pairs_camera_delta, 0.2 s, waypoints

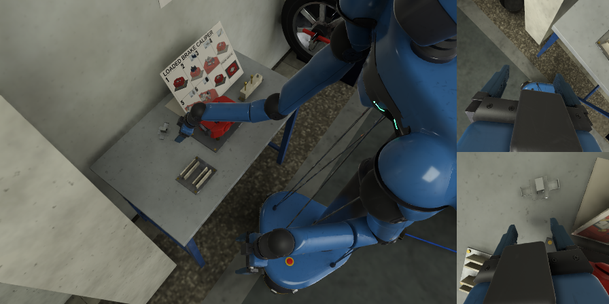R -221 -88 1435, -47 33 82, 20 -86 47, 70. L 41 344 1032, -47 42 78, 2 -88 48, 94. Base. Camera 1274, -2 -48 -88

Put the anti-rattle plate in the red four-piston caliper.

R: position x=+0 y=+0 z=+0 rotation rx=+0.0 ry=+0.1 rz=+0.1 | L: position x=+0 y=+0 z=+0 | base forward=+4 left=-1 turn_left=+0.0
